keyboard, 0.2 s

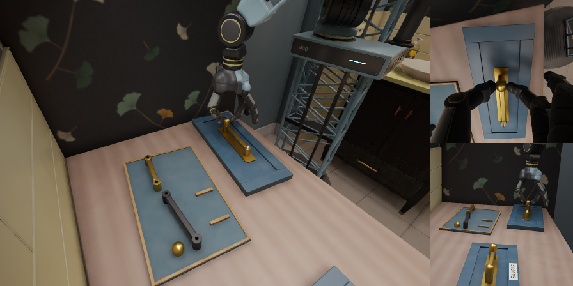R 61 383 634, 0 100 0, 94 0 35, 19, tips 0 -23 175, 30 95 176, 0 20 178, -30 94 176. Base. Camera 461, 3 61 79, 100 -5 0

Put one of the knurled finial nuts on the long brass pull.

> x15 thumb 0 -1 0 middle 0 3 1
